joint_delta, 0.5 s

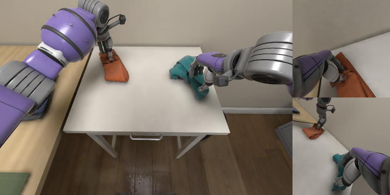R joints 97 67 -73 135 44 -67 58, 472 -171 881, 9 2 -100, 96 26 9, 43, tips 15 18 124, 21 76 126, 4 75 125, -13 76 121. L joints 94 18 -47 61 33 -87 48, 673 162 814, -24 -10 -97, -90 -36 26, 2, tips 12 -35 125, 21 -51 126, 4 -54 126, -13 -52 123. Torso joints 349. Base. Head 0 56. Camera 180 0 1216, 56 0 -83, 0 -100 0

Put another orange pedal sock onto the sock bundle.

R500500500500500500500501t500499500i500500500m500501500r500500500 L506495500483500507493554t503524500i500469500m500471500r501470499 E499500
